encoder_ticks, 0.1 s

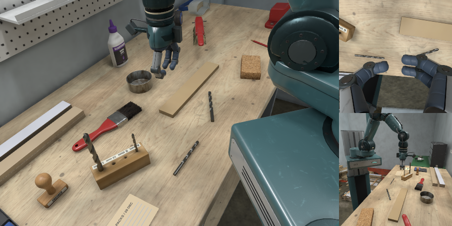R joints -22 -21 17 119 0 44 77, 399 244 164, -1 0 -100, 81 -58 -1, 17, tips 0 -17 107, 10 15 108, -10 15 108. Torso joints 799. Camera -100 314 494, 73 -10 -68, -20 -98 -8
1802,1814,2243,3403,2054,2549,2928,17,0,-17,107,10,15,108,-10,15,108,799

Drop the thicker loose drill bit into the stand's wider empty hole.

1820,1861,2273,3426,2049,2492,3037,19,0,-17,108,10,17,109,-10,17,109,799
